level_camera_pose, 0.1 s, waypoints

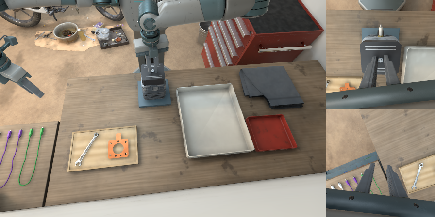R -514 586 356, 0 100 0, 91 0 -41, 33. L -36 598 492, 0 100 -1, 96 0 26, 18. Base. Camera 813, 2 90 44, 100 -2 0
R371646339500600500591500459033 L491649373500600499596500526018 B500500500

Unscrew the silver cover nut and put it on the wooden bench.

L491649373500600499596500526000
